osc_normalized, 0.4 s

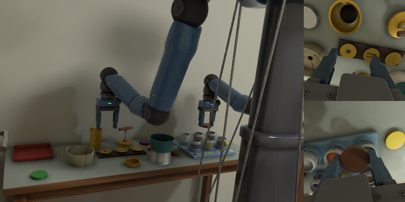R 534 -91 112, 1 0 -100, 23 -97 0, 55. L 432 425 123, 0 0 -100, 23 -97 0, 66. Base. Camera -794 512 488, 96 -22 -19, -21 -97 8

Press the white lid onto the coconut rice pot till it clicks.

[-0.290, -0.147, 0.045, 0.000, 0.000, 0.000, 0.05, 0.012, 0.554, -0.047, 0.000, 0.000, 0.000, -0.40, 0.000, 0.000, 0.000]
